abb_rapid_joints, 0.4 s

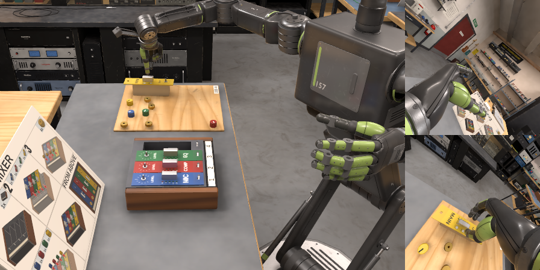R joints 80 92 -87 82 58 -98 115, 289 -702 120, 1 0 -100, -58 -82 -1, 30, tips 15 24 125, 24 69 125, 6 69 125, -10 40 66, -21 39 59. L joints 22 28 19 138 43 -61 92, 469 254 419, 63 -77 9, -76 -64 -13, 96, tips 15 12 123, 21 -106 124, 4 -106 125, -13 -107 122, -28 -104 102. Torso joints 456. Base. Camera 951 600 782, -48 -68 -55, -82 57 2
T_ROB_R: MoveAbsJ [79.6,91.6,-86.9,81.5,58.1,-98.3,114.8], vmax, fine, tool0;
T_ROB_R: g_MoveTo 30.0;
T_ROB_R: Set_thumb [14.8,24.3,124.7];
T_ROB_R: Set_index [23.7,69.4,125.1];
T_ROB_R: Set_middle [6.4,69.3,125.5];
T_ROB_R: Set_ring [-10.1,40.0,66.0];
T_ROB_R: Set_little [-21.2,38.6,59.0];
T_ROB_L: MoveAbsJ [21.6,27.8,19.1,137.6,43.0,-61.2,91.7], vmax, fine, tool0;
T_ROB_L: g_MoveTo 96.0;
T_ROB_L: Set_thumb [15.0,12.0,123.1];
T_ROB_L: Set_index [21.1,-105.6,124.2];
T_ROB_L: Set_middle [4.0,-106.2,125.3];
T_ROB_L: Set_ring [-12.6,-106.9,121.5];
T_ROB_L: Set_little [-28.2,-104.4,102.2];
Set_torso [455.6];
Set_base [0.0,0.0,0.0];

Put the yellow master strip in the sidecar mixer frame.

T_ROB_R: MoveAbsJ [75.4,90.5,-89.9,80.2,59.7,-92.5,118.6], vmax, fine, tool0;
T_ROB_R: g_MoveTo 12.9;
T_ROB_R: Set_thumb [14.8,35.1,124.8];
T_ROB_R: Set_index [23.7,62.5,125.2];
T_ROB_R: Set_middle [6.4,59.7,125.6];
T_ROB_R: Set_ring [-10.2,39.9,66.0];
T_ROB_R: Set_little [-21.1,38.8,58.2];
T_ROB_L: MoveAbsJ [21.6,27.8,19.1,137.6,43.1,-61.2,91.7], vmax, fine, tool0;
Set_base [0.0,0.1,0.0];
